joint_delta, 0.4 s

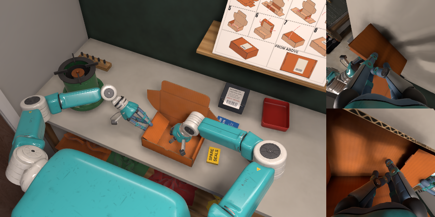R joints 85 42 -88 101 83 -52 15, 464 -45 908, 15 35 -92, 41 83 38, 0, tips 0 21 112, 24 0 132, 0 25 131, -17 0 131. L joints 53 51 -56 95 114 -53 -60, 464 101 925, -4 -80 -60, 5 60 -80, 0, tips 0 -21 111, 18 0 131, 0 -30 133, -18 0 130. Torso joints 454. Base. Camera -138 -227 1945, 56 23 -80, 39 -92 1

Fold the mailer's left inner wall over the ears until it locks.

R498500557457639466202500t500502498i494500499m500497499r498500500 L499499496498496501502500t500499499i502500500m500528492r497500500 B500500500
